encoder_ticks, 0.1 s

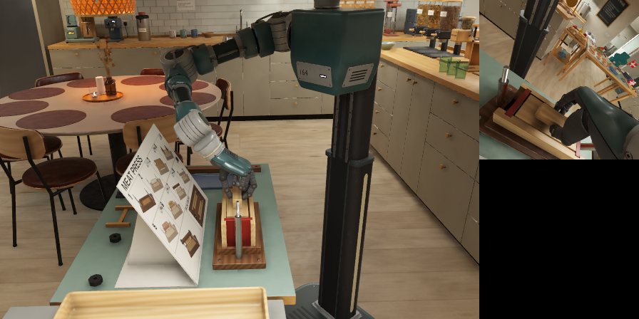R joints 74 26 -101 94 113 -69 -88, 379 30 121, -2 -1 -100, -84 54 1, 21, tips 15 26 124, 24 62 126, 6 62 126, -10 43 56, -22 42 51. Torso joints 809. Base. Camera 913 835 622, -52 -77 -38, -82 57 -2
2890,2341,901,3115,3336,1263,1047,21,15,26,124,24,62,126,6,62,126,-10,43,56,-22,42,51,809,0,0,2048

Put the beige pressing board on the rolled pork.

2898,2345,907,3126,3340,1258,1056,24,15,25,124,24,65,126,6,65,126,-10,42,56,-21,41,51,809,0,0,2048
